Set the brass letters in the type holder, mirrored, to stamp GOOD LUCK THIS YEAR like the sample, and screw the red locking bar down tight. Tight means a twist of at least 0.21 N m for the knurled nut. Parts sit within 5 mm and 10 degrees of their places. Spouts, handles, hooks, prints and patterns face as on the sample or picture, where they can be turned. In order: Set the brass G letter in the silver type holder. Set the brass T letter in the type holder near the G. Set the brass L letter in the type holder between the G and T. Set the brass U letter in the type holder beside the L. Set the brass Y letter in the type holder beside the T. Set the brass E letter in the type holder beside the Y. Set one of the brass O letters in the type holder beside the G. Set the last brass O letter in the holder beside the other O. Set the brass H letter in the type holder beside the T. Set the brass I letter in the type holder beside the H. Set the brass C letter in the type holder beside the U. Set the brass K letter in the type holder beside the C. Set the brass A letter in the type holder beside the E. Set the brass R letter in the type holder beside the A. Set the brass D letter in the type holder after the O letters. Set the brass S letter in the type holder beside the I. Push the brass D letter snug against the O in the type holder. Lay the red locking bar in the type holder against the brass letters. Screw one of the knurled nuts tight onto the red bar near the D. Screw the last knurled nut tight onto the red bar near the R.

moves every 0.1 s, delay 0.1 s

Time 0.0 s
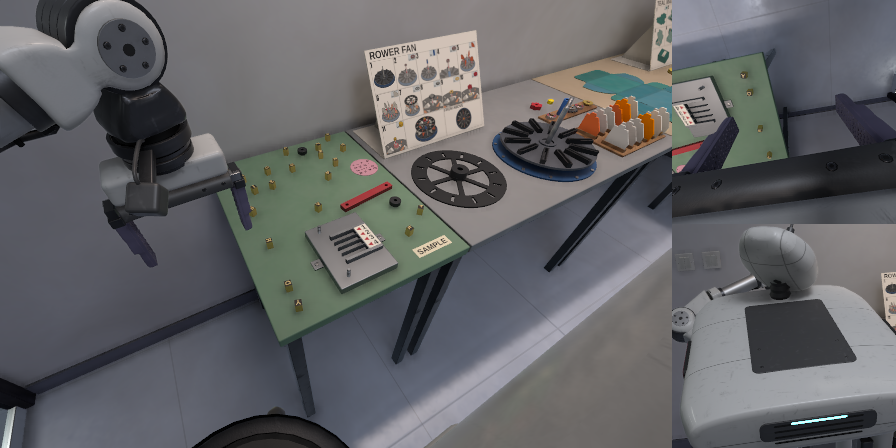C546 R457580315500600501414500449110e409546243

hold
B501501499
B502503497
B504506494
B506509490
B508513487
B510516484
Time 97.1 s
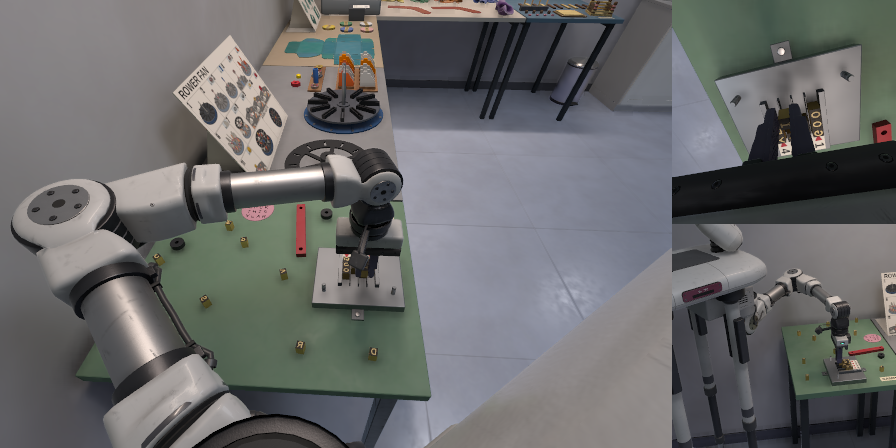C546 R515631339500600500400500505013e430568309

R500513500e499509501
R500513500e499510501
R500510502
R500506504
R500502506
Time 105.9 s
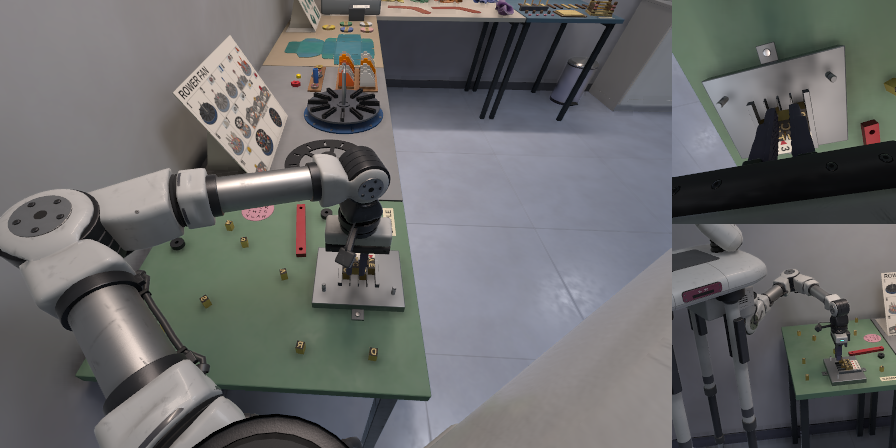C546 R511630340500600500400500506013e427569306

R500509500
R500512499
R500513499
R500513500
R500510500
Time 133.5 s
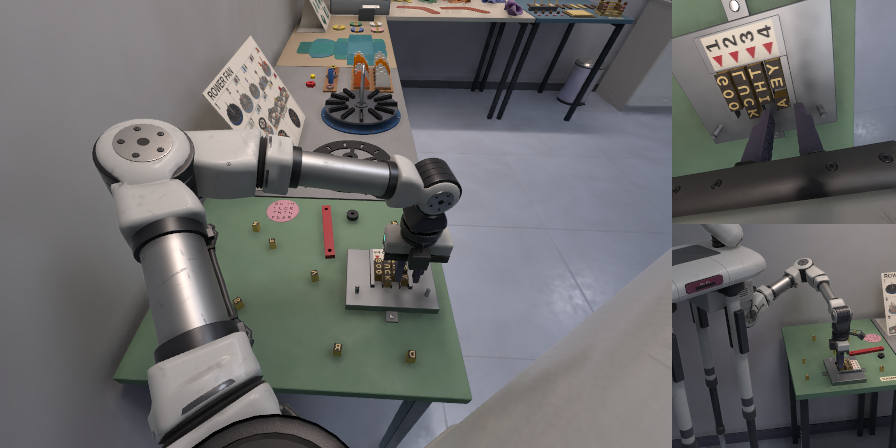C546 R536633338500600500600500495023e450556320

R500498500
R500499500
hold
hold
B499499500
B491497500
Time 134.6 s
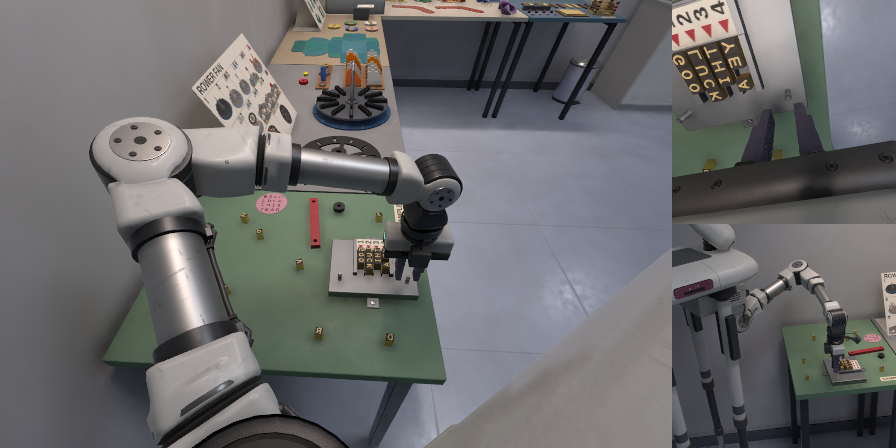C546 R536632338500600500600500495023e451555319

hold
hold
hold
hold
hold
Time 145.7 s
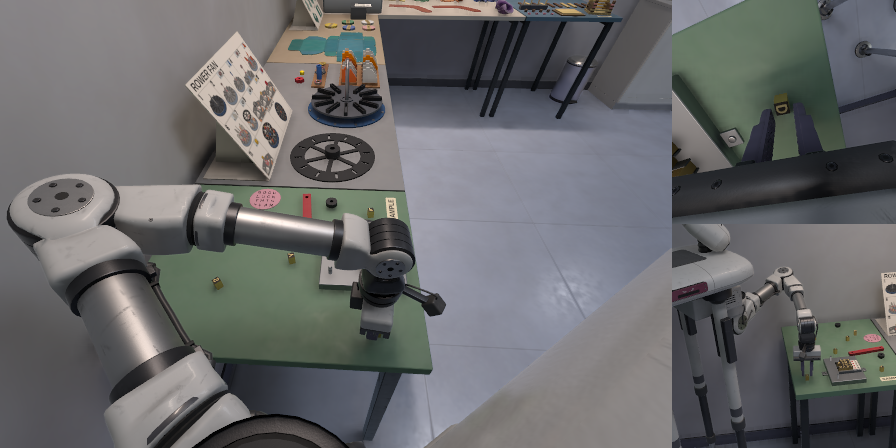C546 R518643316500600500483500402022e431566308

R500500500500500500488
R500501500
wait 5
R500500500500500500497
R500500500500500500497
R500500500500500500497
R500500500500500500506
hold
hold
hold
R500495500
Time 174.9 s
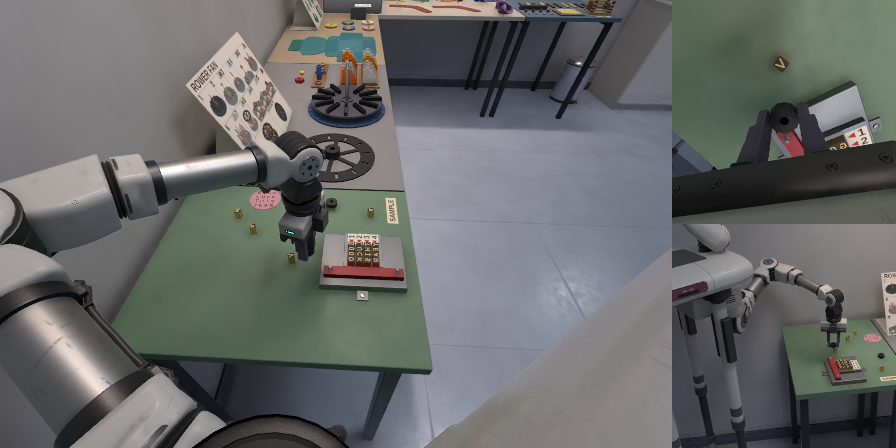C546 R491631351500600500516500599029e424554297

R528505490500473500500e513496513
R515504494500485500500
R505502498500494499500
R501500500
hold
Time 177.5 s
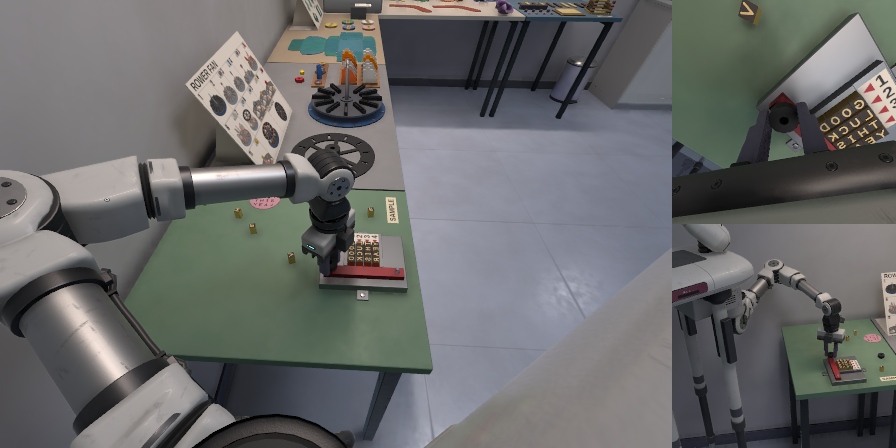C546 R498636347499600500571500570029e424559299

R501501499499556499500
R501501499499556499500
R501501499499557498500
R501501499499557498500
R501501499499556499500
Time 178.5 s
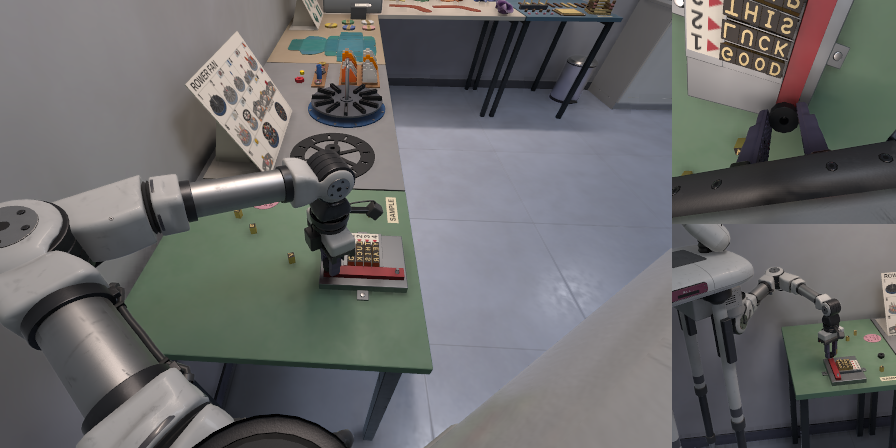C546 R498636347499600501526501403029e422568299

R501501500499557499500
R501501500499556499500e500512502
R501501500499555499500
R501501500499555499500
R501500500499556499500
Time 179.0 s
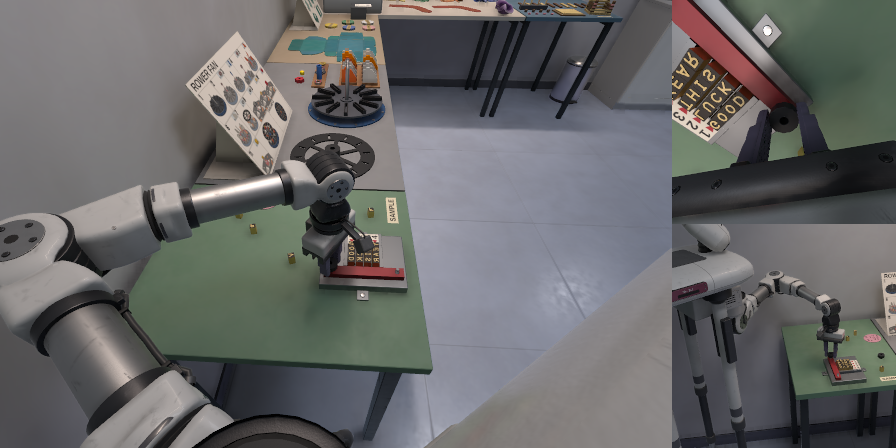C546 R498636347500600501430501429029e421573299

R501500500499556500500
R501500500499556500500
R501500500499556499500
R501500500500556499500
R501500500500554499500
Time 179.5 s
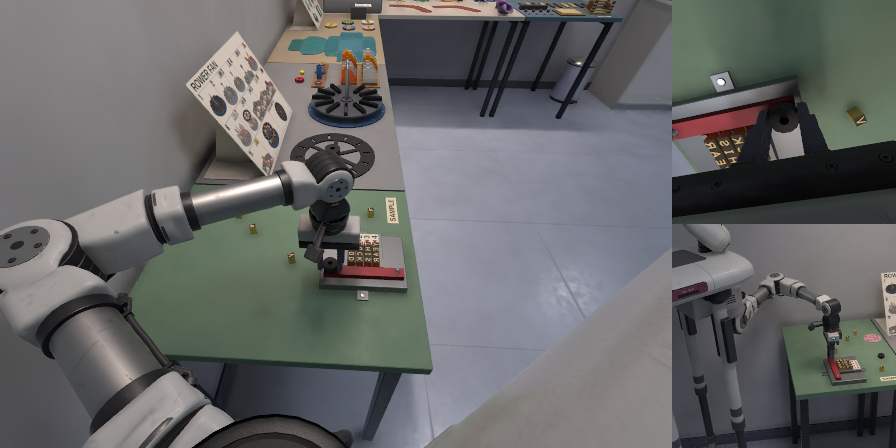C546 R498636347500600500403500525029e421575300

R501500500500547499500
R502500500500536499510
R502500500500521499509
R502500500500509499500
hold
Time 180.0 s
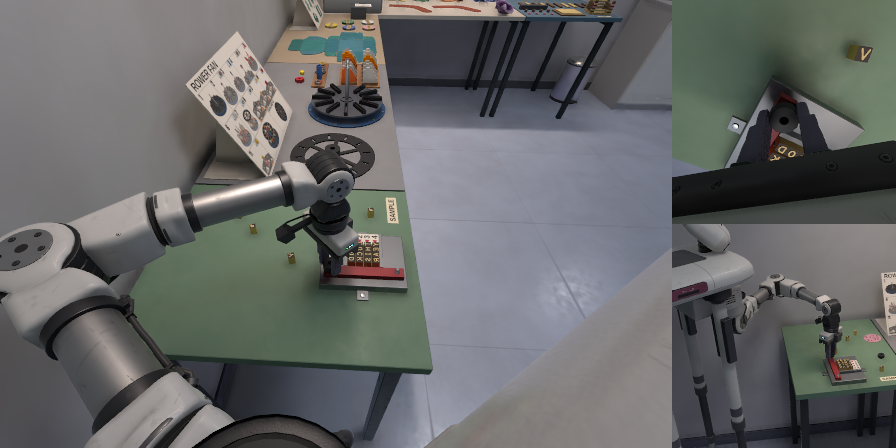C546 R498636347499600501439499579030e421576300

hold
hold
hold
hold
R500500500500489500500
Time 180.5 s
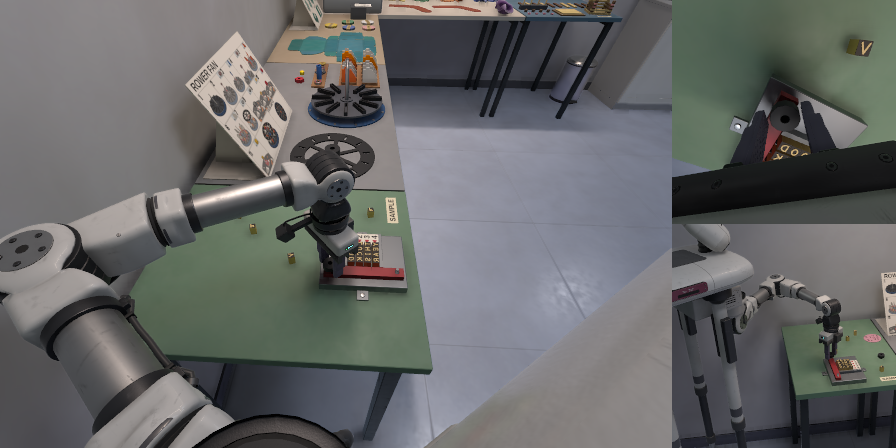C546 R498636347500600500439500580038e421576300

R500500500499476500500
R499500500499462500500e499500499
R499500500500451501500
R500500500500447501500
R501500500500446501500
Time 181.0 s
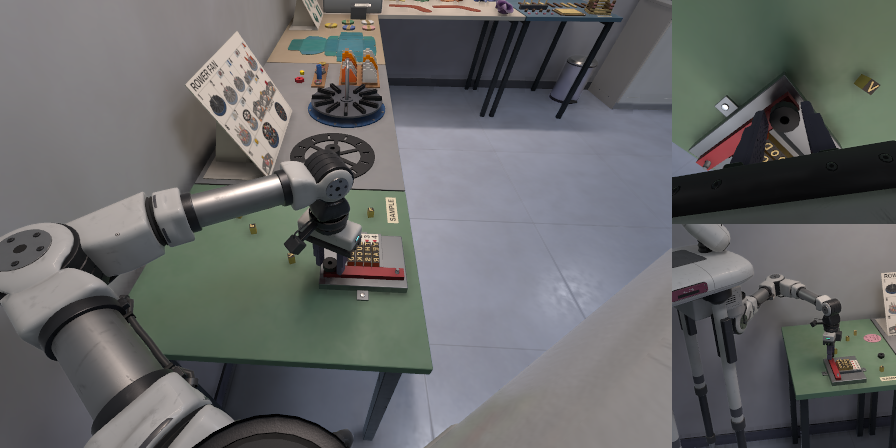C546 R498636347500600500404500528038e421575300

R500500500500445500500
R500500500500446500500
R500500500500446500500e499498499
R500500500500446501500
R499500500499446501500
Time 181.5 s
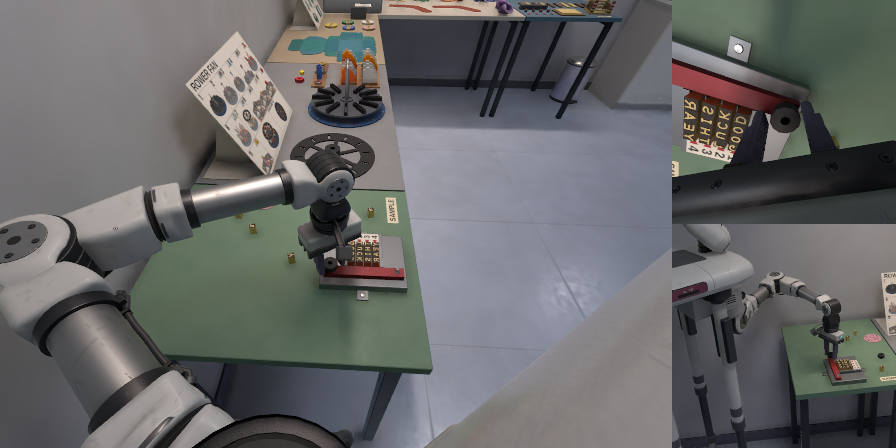C546 R498636347500600500425500433038e421572300

R500500500500445500500
R500500500500445500500
R500500500500446500500
R500500500500446501500
R500500500500446501500e501496500
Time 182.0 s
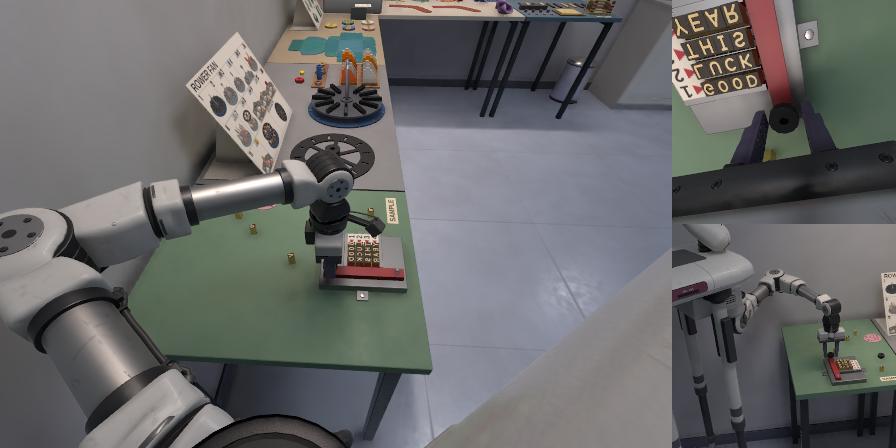C546 R498636347500600500518500402038e422569300

R500500500500446500500
R500500500500446500500
R500500500500445501500
R500500500500445501500
R500500500500446500500
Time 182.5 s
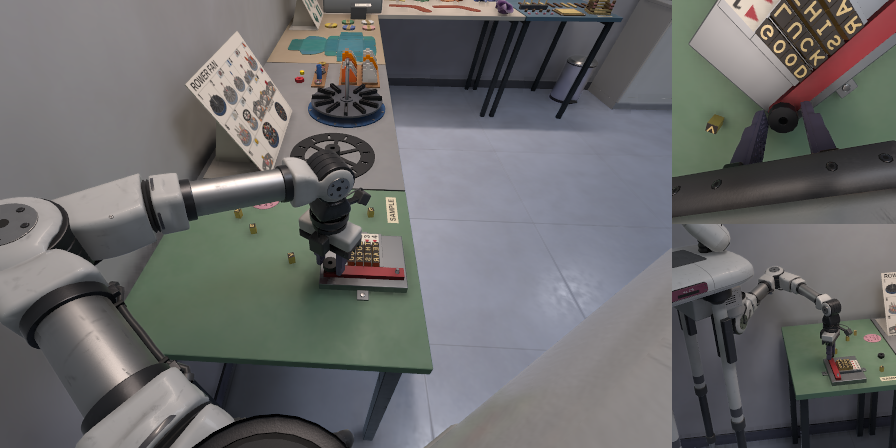C546 R498636347500600500593500464038e423564299

R500500500500446500500
R500500500500446500500e502494500
R500500500500446501500
R499500500500446501500
R500500500500445500500
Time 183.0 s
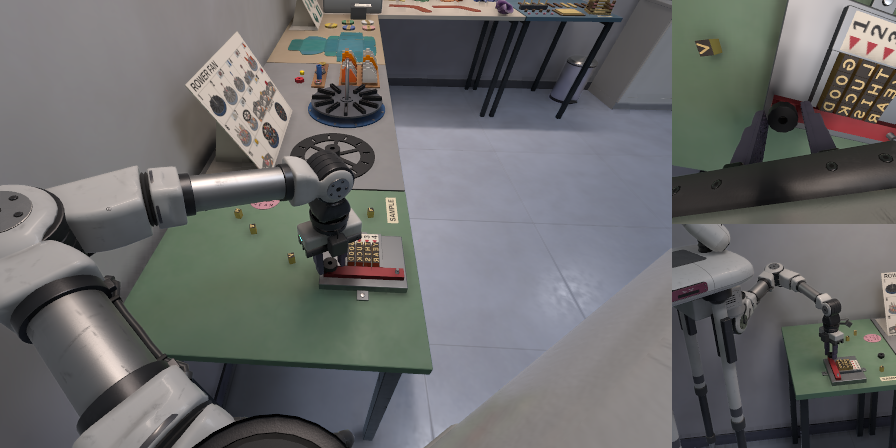C546 R498636347500600500580500560038e424560299

R500500500500445500500
R500500500500447501500
R500500500500455501500
R500500500500465500485e502496500
R500500500500480500500
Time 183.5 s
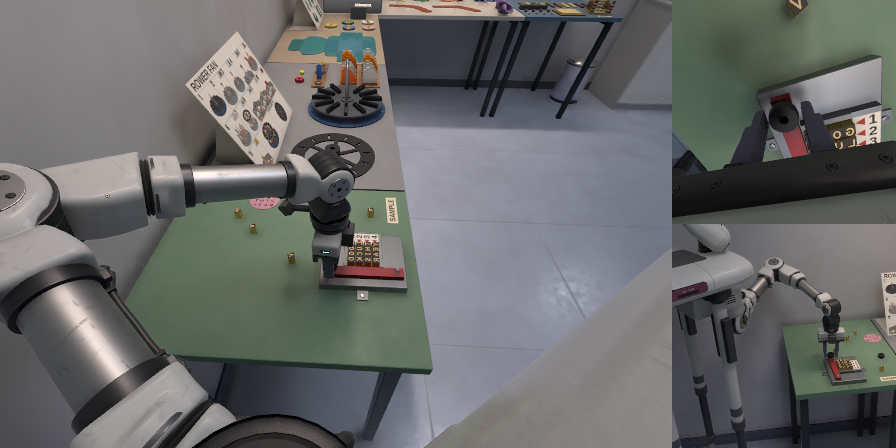C546 R498636347500600500500500600038e425555299

R500500500500492500500
hold
hold
hold
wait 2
R500500500500511500500
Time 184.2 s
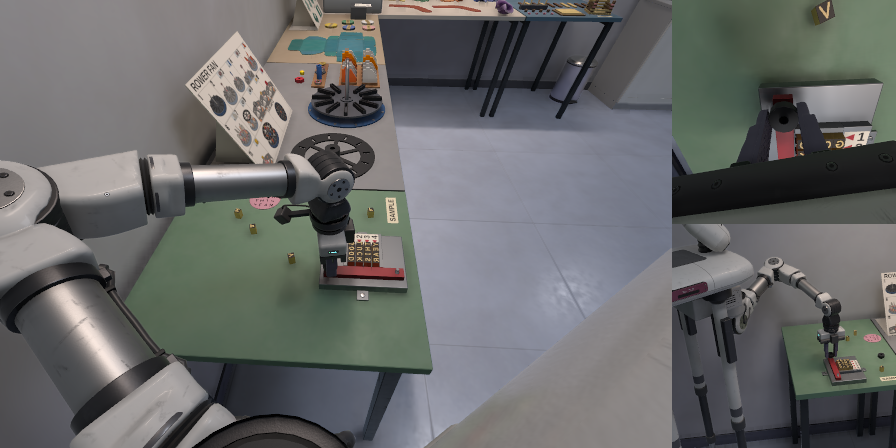C546 R498636347500600500488500599029e425555299

R500500500500524500500
R500500500500538499500
R500500500500549499500
R500500500500553499500
R500500500500554499500
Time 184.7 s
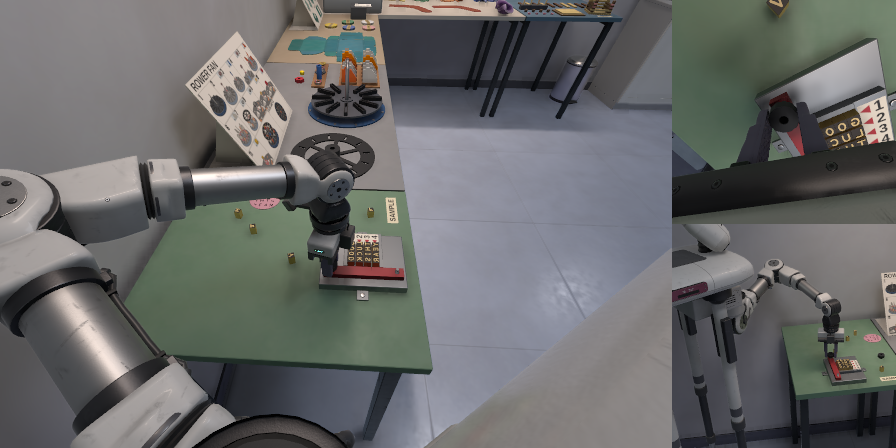C546 R498636347500600500549500587029e424559299

R500500500500554499500
R500500500500554499500
R501499500500555499500
R501499500499555499500
R501499500499554499500
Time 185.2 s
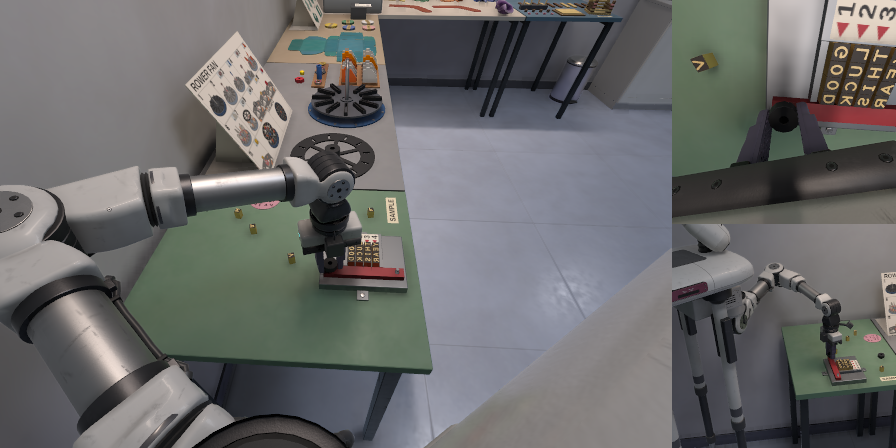C546 R498636347499600501600501504029e423563299

R501499500500554499500
R501499500500555498500e498512500
R501499500499555498500
R502499500499554498500
R502499500499554499500
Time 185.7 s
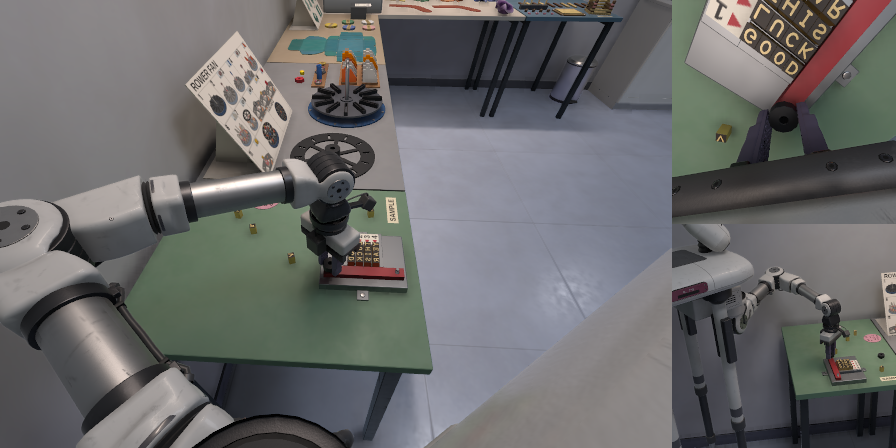C546 R498636347499600501556501417029e422568299

R502499500499555499500
R502499500499555498500
R502499500499554499500
R502499500499554499500
R502499499499555499500
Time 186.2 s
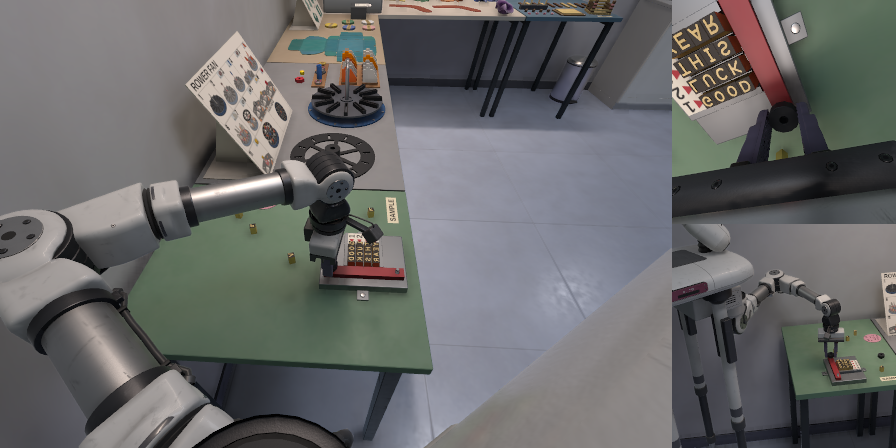C546 R498636347499600501460501409029e421571299

R502499499499555499500
R502499499499554499500
R502499499499554499500
R502499499499555499500
R502499499499555499500
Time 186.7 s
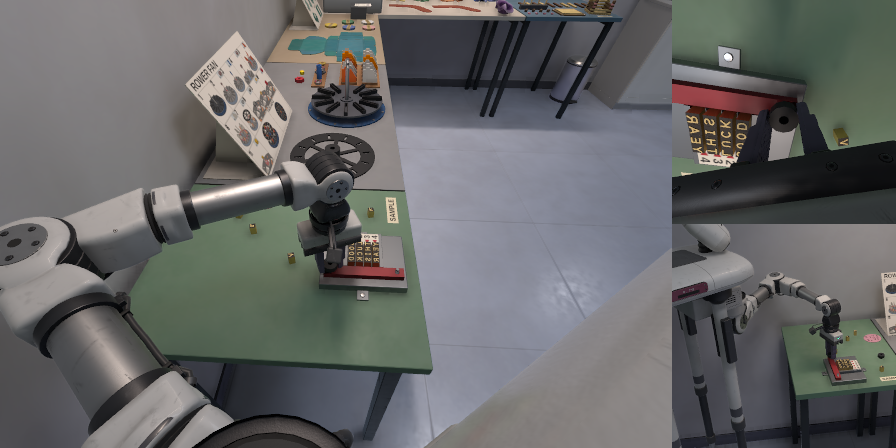C546 R498636347500600501401500486029e421574299

R501499499499554499500
R501499499499553499500
R501499499499546500500
R501499499499535500510e500505501
R501499499499520499509
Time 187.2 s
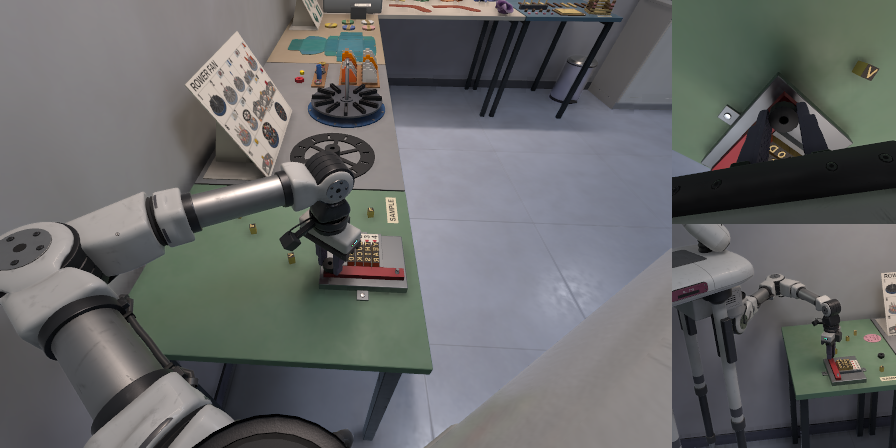C546 R498636347500600501430499571029e421576300

R501498499499508500500
R501498499499503500500
R500500500
hold
hold
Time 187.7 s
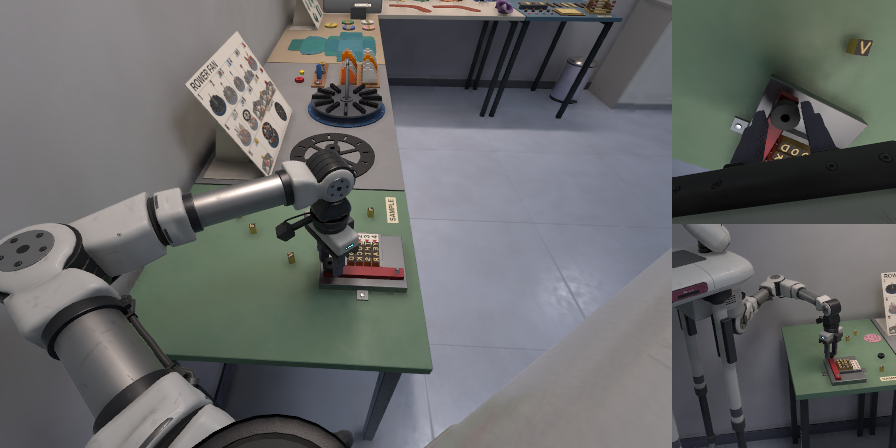C546 R498636347500600500440500580038e421576300

hold
hold
R500500500500488500500
R500500500500475500500
R500500500500462500500
R500500500500452501500
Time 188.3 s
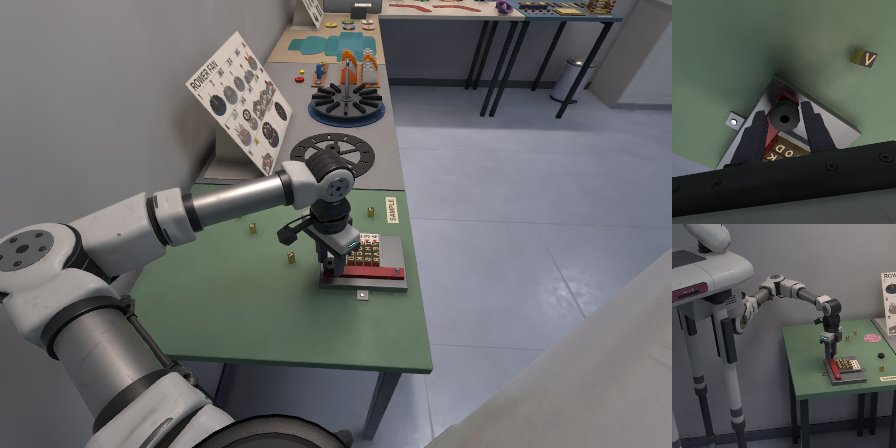C546 R498636347500600500422500562038e421576300

R500500500500447501500
R500500500500446500500e501497500
R500500500500445500500
R500500500500445500500
R500500500500446501500e500496500
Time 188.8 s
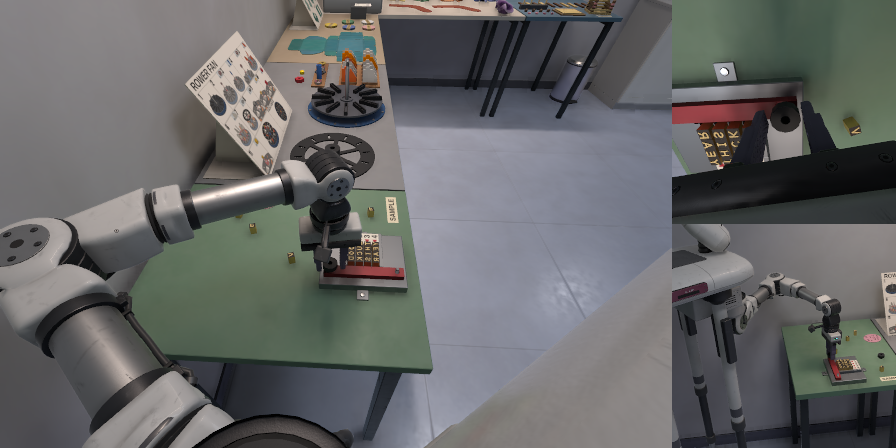C546 R498636347500600500405500468038e421573300

R499500500500446501500
R500500500500446500500
R500500500500446500500
R500500500500446500500
R500500500500446500500
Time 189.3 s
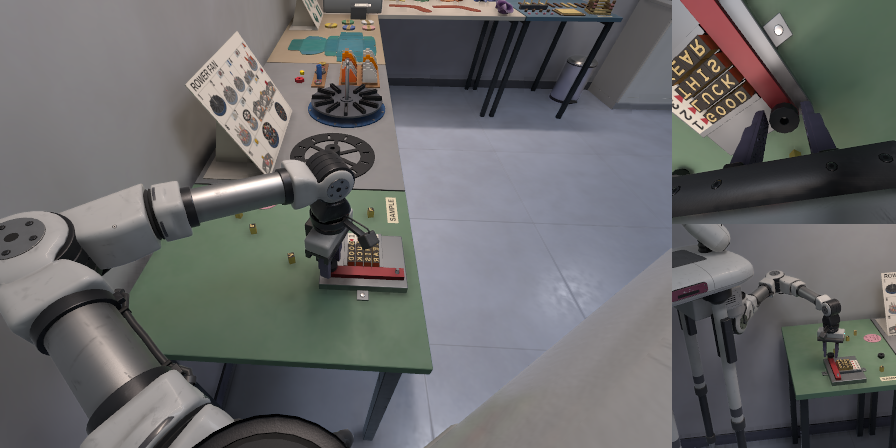C546 R498636347500600500477500403038e421570300

R500500500499445500500e502497501
R500500500499445500500
R500500500500446501500
R500500500500446501500
R500500500500446501500
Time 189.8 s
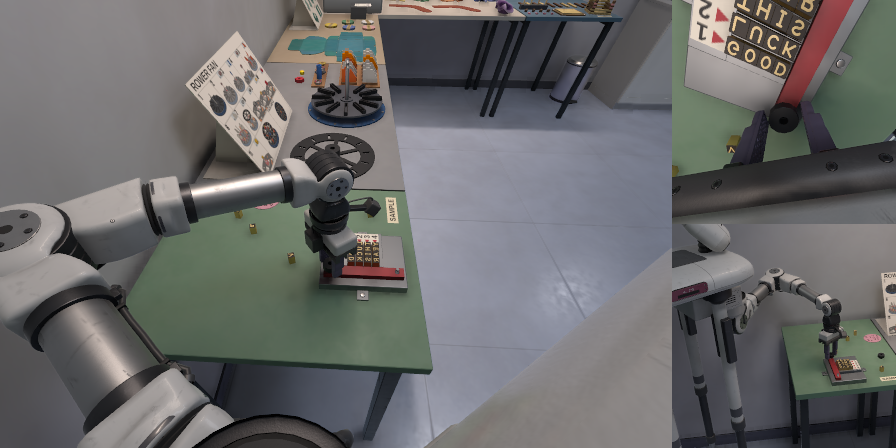C546 R498636347500600500571500429038e422567299

R500499500500446501500
R500499500500446500500e499495498
R500500500500445500500
R499501500500445501500
R500500500500446501500
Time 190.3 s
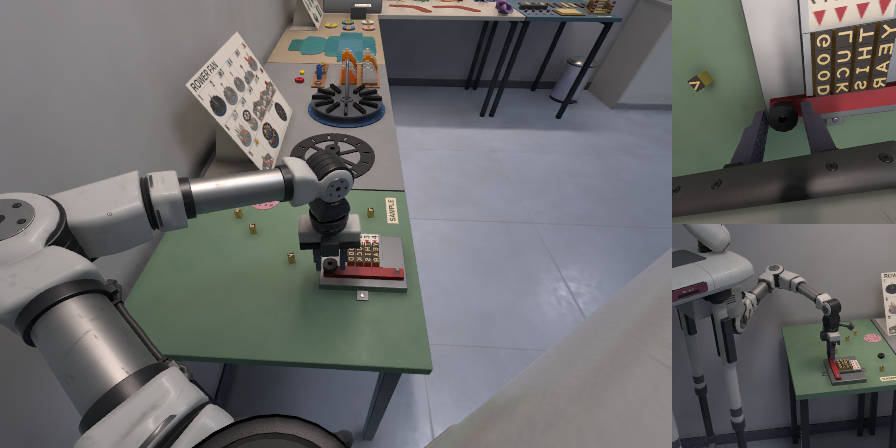C546 R498636347500600500597500524038e423563299

R500500500500446500500
R500500500500446500500
R500500500500446501500
R500500500500447501500e503492500
R500500500500454500500
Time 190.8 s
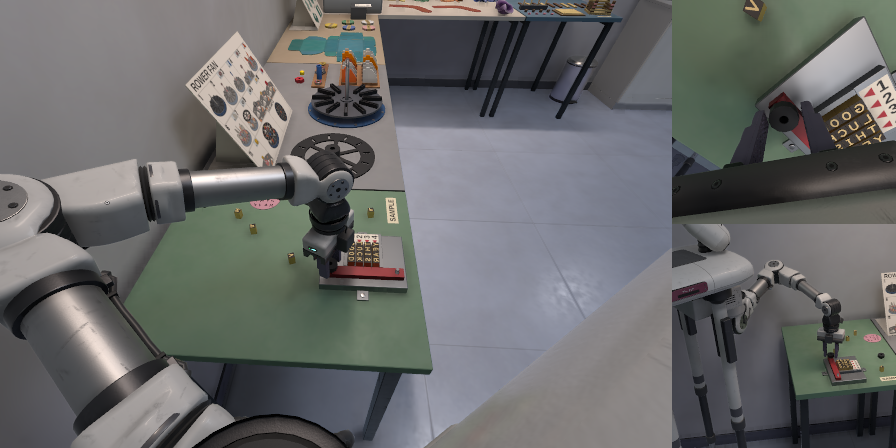C546 R498636347500600500532500595038e424557299

R500500500499465500485
R500499500499480500500
R500500500500492500500
hold
hold
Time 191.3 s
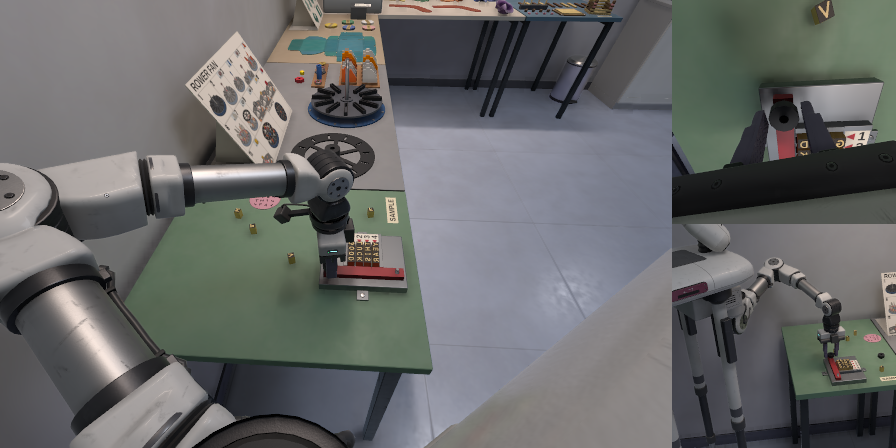C546 R498636347500600500488500599038e425555299

R500500500500500500500
hold
hold
hold
hold
R500500500500511500500
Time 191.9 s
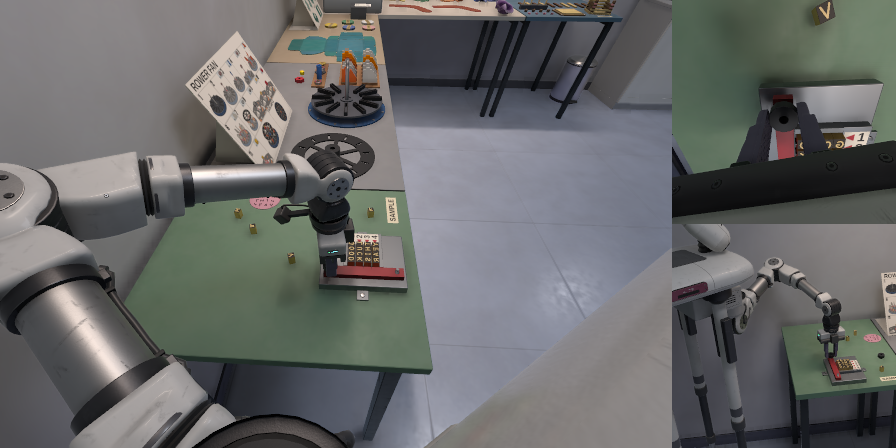C546 R498636347500600500487500599029e425555299

R500500500500524500500
R500500500500538500500
R500500500500549499500
R500500500500553499500
R501500500500554499500
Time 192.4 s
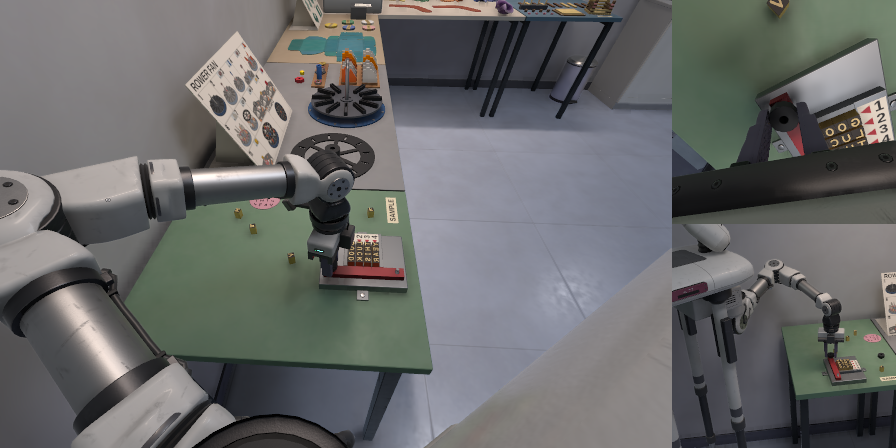C546 R498636347500600500549500587029e424559299

R501500500500555499500
R501500500500555499500
R501500500500554498500
R501499500500554498500
R501499500500554498500
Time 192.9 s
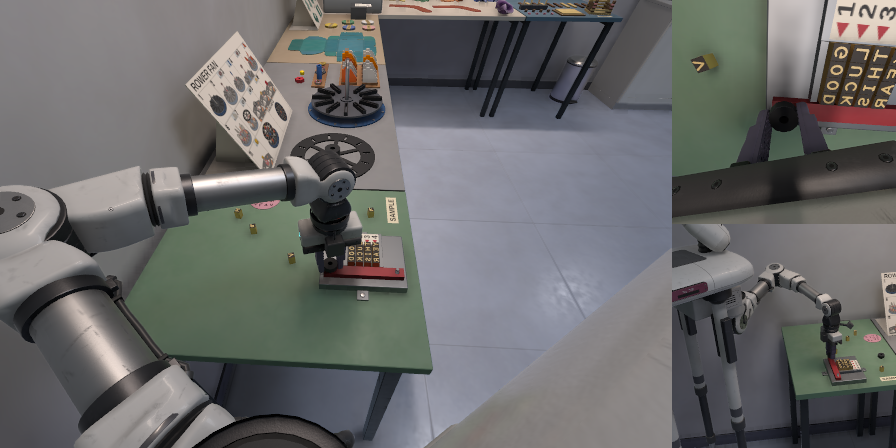C546 R498636347499600500600501505029e423564299

R501499500500554498500
R501499500499555498500
R501499500499555498500
R501499500499554498500
R501499500499554498500
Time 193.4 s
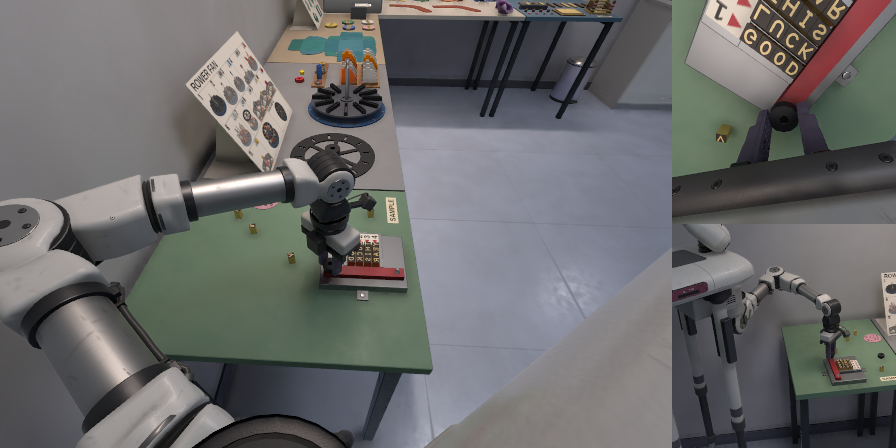C546 R498636347499600500556501417029e422568300

R501499500499554498500
R502499500499555499500
R502499500499555499500
R501499500499554499500
R501499500499554499500e498510500
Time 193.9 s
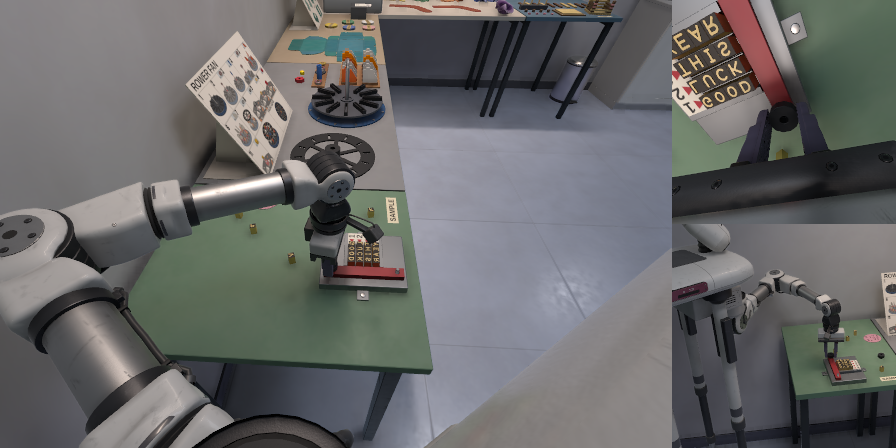C546 R498636347499600501459500409029e421571300

R501499500499554499500
R502499500499555499500
R502499499499555499500
R501499499499554499500
R501499499499554499500
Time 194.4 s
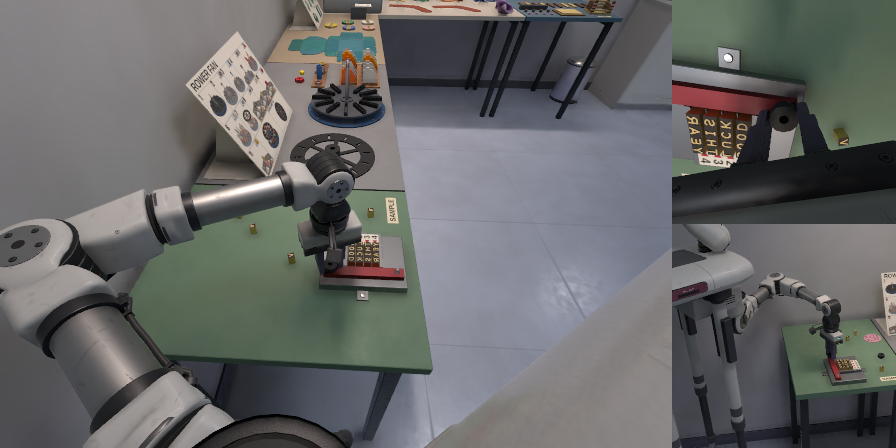C546 R498637347499600501401499487029e421575300

R501499499499555499500
R501499500499553499500
R501499500499545499500
R501499500499535499510
R501499500499521499509
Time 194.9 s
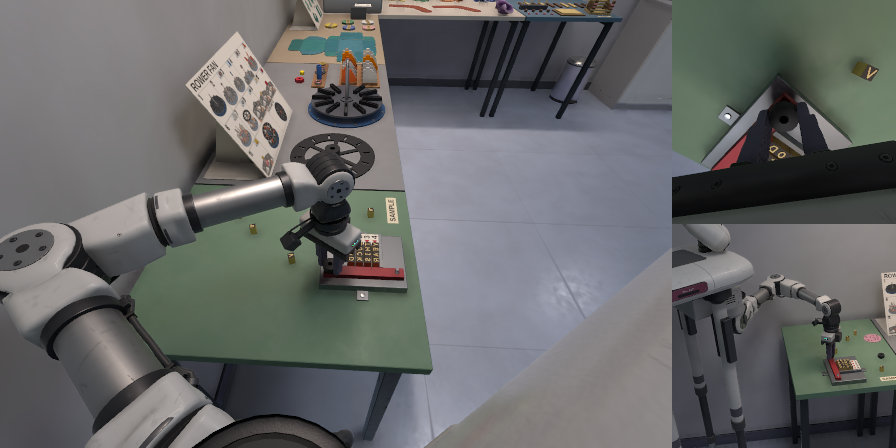C546 R498637347499600501430499571029e421576300

R501499500499509499500
hold
hold
hold
hold
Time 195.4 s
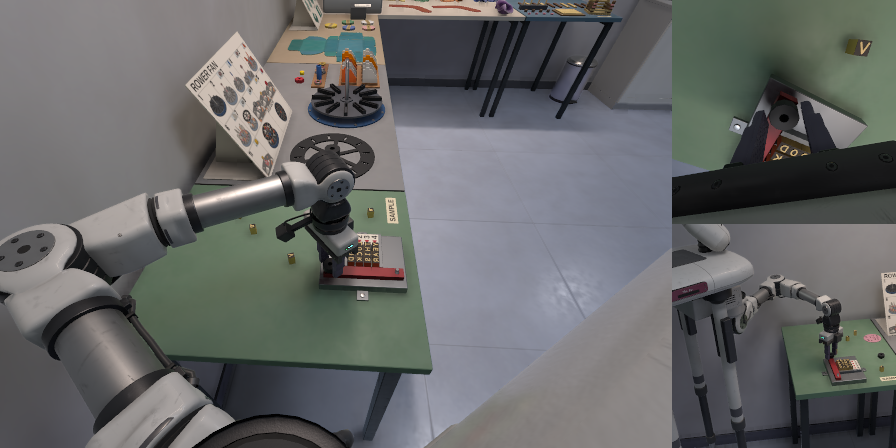C546 R498636347500600500440500580038e421577300

hold
hold
R500500499500488500500
R500500499500475500500
R500500500500462500500e499500499
R500500500500452501500
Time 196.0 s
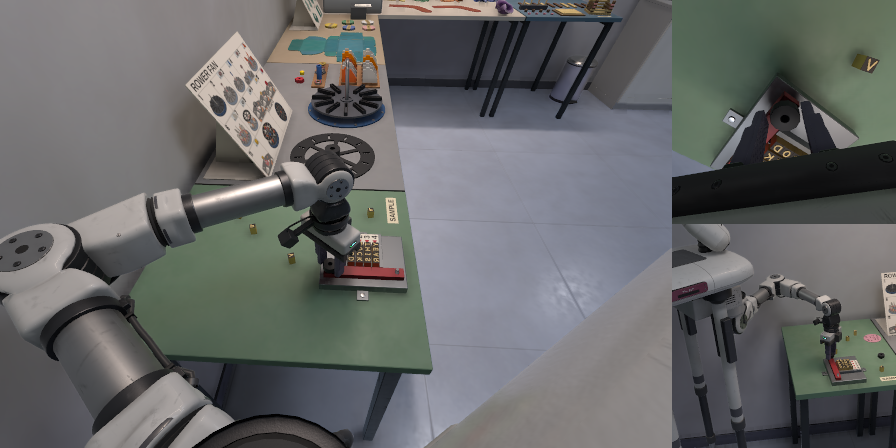C546 R498637347500600500416500555038e421576300

R500500500500447501500
R500500500500446501500
R500499500500446500500
R500500500500446500500
R500500500500445500500
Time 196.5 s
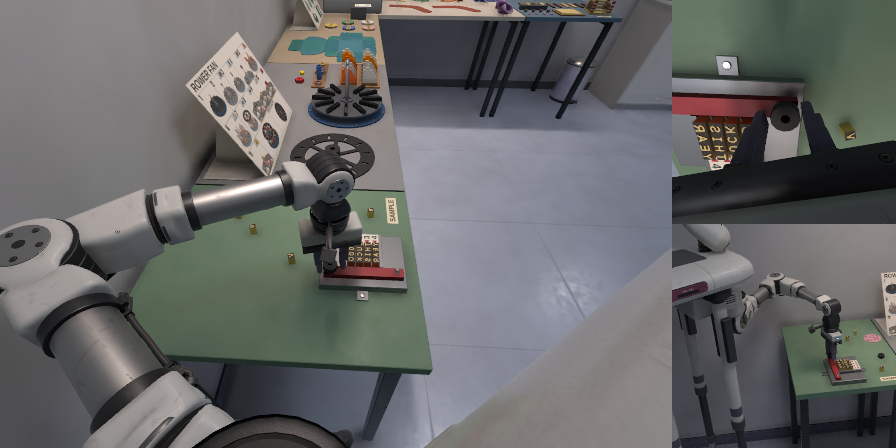C546 R498636347500600500409500459038e421574300

R500500500499445500500e501497500
R500500500499446500500
R500500500500446501500
R500500500500446501500e500496500
R500500500500446500500
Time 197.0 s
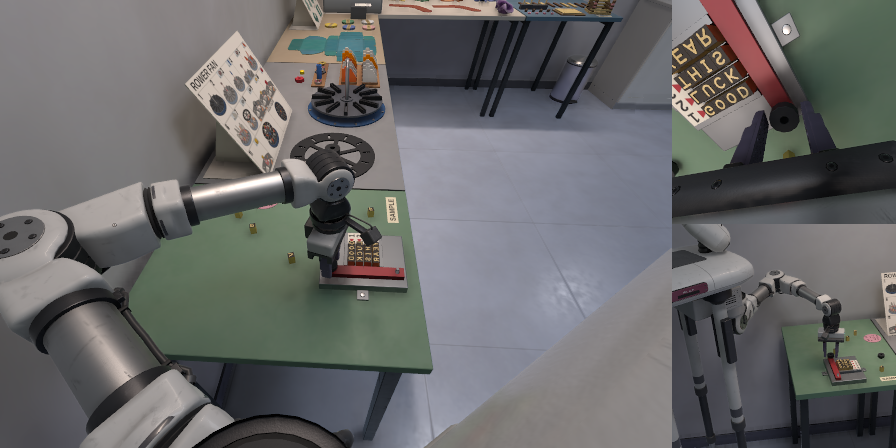C546 R498636347500600500487500401038e421571300

R500500500500446500500
R500500500500446501500
R500500500500445501500
R500500500500445500500
R500500500500446500500
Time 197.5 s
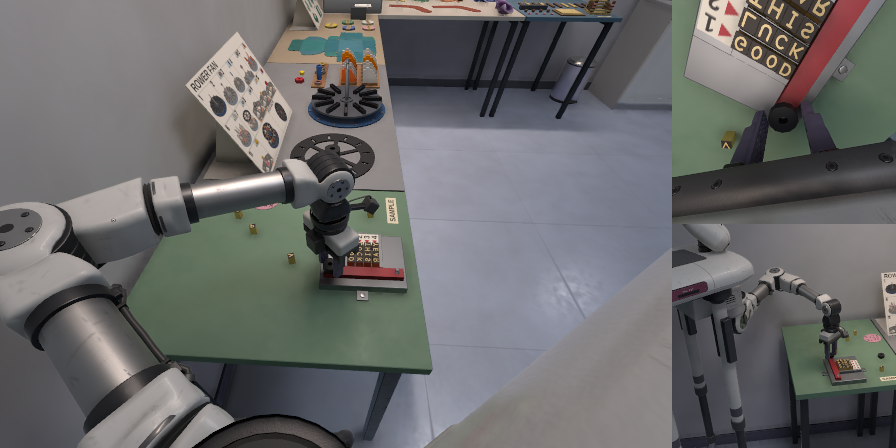C546 R498637347500600500578500437038e422567299

R499500500500446501500
R500500500500446501500e501495500
R500500500500446500500
R500500500500446500500
R500500500499445501500
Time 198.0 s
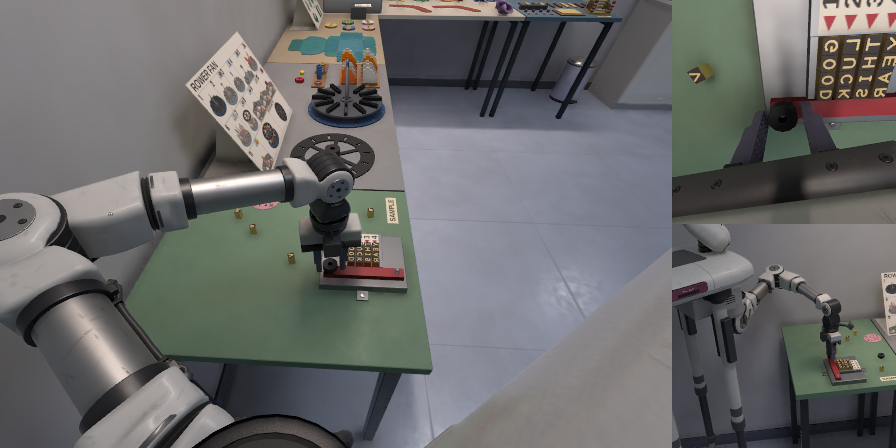C546 R498636347500600500594500533038e423563299

R500500500500445501500
R500499500500446501500
R500499500500446500500
R500500500500447500500
R500500500500455500500e502494499
